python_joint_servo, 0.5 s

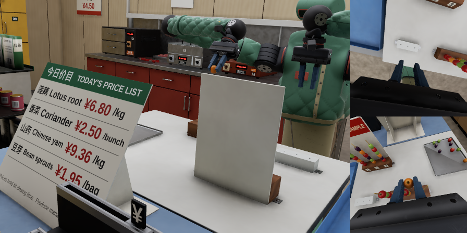R joints 125 65 -110 133 65 -79 -101, 684 -300 298, 70 -11 -70, -15 -99 0, 24. L joints 107 33 -90 101 -74 96 -121, 744 59 290, 0 0 -100, -16 -99 0, 28. Torso joints 610. Base. Camera 1923 207 476, -84 -46 -28, -49 87 5
right.servo_j([2.190, 1.131, -1.913, 2.326, 1.128, -1.372, -1.758])
right.gripper.move(0.024)
left.servo_j([1.873, 0.585, -1.575, 1.771, -1.298, 1.673, -2.107])
left.gripper.move(0.028)
torso.move(0.610)
base.move(0.000, 0.000, 0.000)

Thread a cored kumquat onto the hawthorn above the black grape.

right.servo_j([2.183, 1.102, -1.903, 2.401, 1.126, -1.364, -1.713])
right.gripper.move(0.021)
left.servo_j([1.873, 0.584, -1.576, 1.771, -1.299, 1.673, -2.106])
